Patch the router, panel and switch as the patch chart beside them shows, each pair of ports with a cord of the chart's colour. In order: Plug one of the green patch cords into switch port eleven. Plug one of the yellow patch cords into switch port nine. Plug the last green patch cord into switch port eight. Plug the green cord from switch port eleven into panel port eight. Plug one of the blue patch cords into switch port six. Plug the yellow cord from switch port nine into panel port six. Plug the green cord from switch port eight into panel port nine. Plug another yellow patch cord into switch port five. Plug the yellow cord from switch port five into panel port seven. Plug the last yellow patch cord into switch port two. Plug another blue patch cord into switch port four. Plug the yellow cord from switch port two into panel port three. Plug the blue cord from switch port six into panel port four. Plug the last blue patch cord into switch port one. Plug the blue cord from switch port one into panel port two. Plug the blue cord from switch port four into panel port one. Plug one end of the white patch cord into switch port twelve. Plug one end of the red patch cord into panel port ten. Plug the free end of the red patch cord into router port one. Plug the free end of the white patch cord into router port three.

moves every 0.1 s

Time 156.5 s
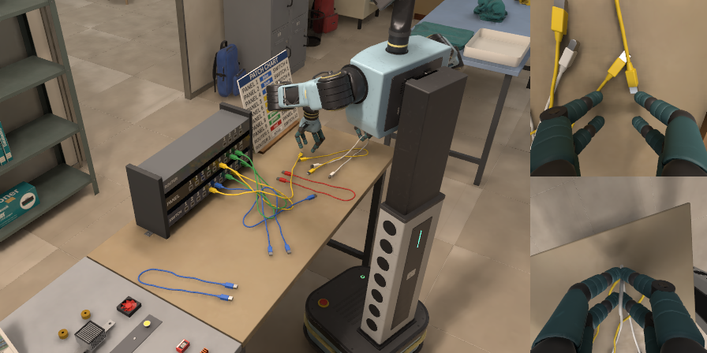C537 R601795717500600500565500424000t519497631i519508632m481505631r481496631e672712719 L543798703500600500416500554038t519527631i519473631m481473631r481526631e510711642

L485500484500497500500t500487497i500521494m500520494r500480494
L478500477500486500500t500496500i500508499m500507499r500493499
L476499475500476499500t500483495i500524491m500524491r500476491
L477499476500478499500t500504502i500492503m500492503r500508503
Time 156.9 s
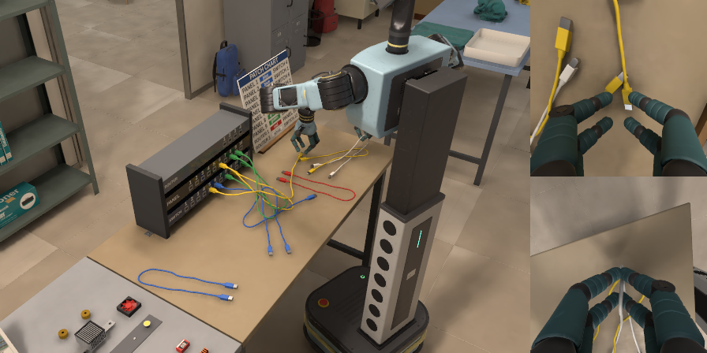C537 R601795717500600500565500424000t519497631i519508632m481505631r481496631e672712719 L537798697500600500410500543016t519518629i519486628m481486628r481514628e503711636

L480499479
L487500486500496500500
hold
hold
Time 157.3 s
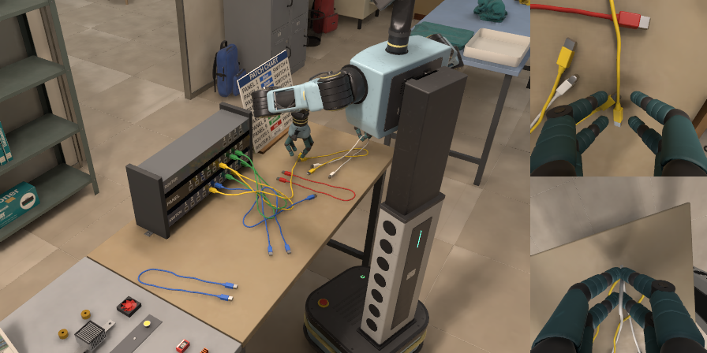C537 R601795717500600500565500424000t519497631i519508632m481505631r481496631e672712719 L531798692500600500405500532028t519522631i519478631m481478631r481522631e498711630

hold
hold
hold
L502500501498500503500t500496499i500506499m500506499r500495499
